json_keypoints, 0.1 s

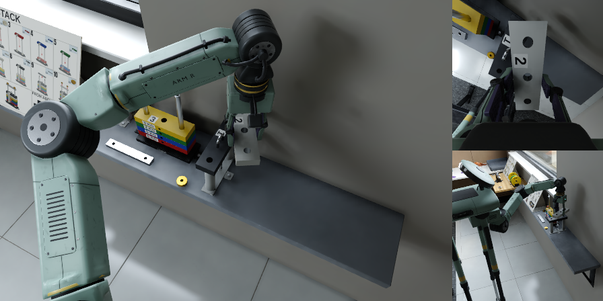R 704 -94 222, -1 0 -100, 37 -93 0, 50. Base. Camera 262 -176 806, 54 15 -83, 30 -95 2
{"arm": {"points": [705.2, -94.0, 342.1, 690.9, -61.7, 222.3, 717.0, -126.4, 222.0]}, "base": [0.0, 0.0, 0.000]}

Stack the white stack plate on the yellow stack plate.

{"arm": {"points": [718.1, -45.4, 382.1, 701.0, -21.1, 262.2, 733.9, -70.0, 262.1]}, "base": [0.0, 0.2, 0.000]}
